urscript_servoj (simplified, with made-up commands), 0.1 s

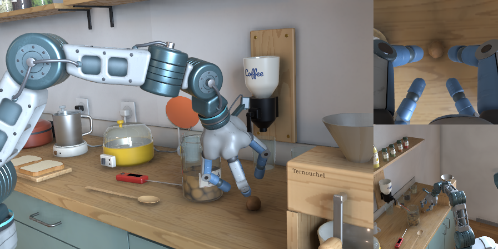R joints -39 88 27 81 -30 48 115, 617 -195 85, 47 -2 -89, -65 -68 -33, 55, tips 0 -37 157, 37 0 157, 0 37 157, -37 0 157. Torso joints 538. Camera -124 -701 389, 74 65 -20, 65 -76 -6
servoj([-0.6773, 1.5327, 0.4639, 1.4223, -0.5303, 0.8365, 2.0141])
rq_move(168)
set_thumb([0.000, -0.037, 0.157])
set_index([0.037, 0.000, 0.157])
set_middle([0.000, 0.037, 0.157])
set_ring([-0.037, 0.000, 0.157])
set_torso([0.538])

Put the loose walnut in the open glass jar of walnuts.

servoj([-0.6776, 1.5221, 0.4837, 1.4206, -0.5134, 0.8186, 2.0047])
rq_move(170)
set_thumb([0.000, -0.036, 0.157])
